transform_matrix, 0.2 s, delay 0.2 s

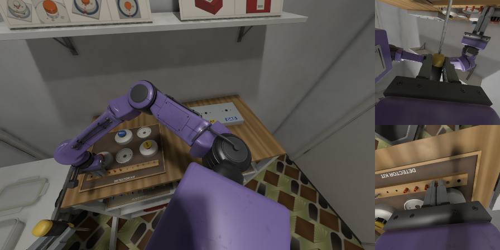R 552 -73 44, 0 0 -100, 75 66 0, 7. L 396 81 194, 0 -100 -6, 100 0 0, 29. Base. Head -62 49. Camera 86 -69 647, 30 -58 -76, -89 -46 0
right matrix: -0.656 0.754 -0.002 0.552 0.754 0.656 0.000 -0.073 0.001 -0.001 -1.000 0.044; gripper: 0.007
left matrix: -0.004 1.000 0.005 0.396 0.057 0.005 -0.998 0.081 -0.998 -0.003 -0.057 0.194; gripper: 0.029
base: 0.000 0.000 0.000
head: -1.091 0.856

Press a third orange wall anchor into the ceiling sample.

right matrix: -0.657 0.754 -0.002 0.548 0.754 0.657 0.000 -0.083 0.001 -0.001 -1.000 0.087; gripper: 0.000
left gripper: 0.000
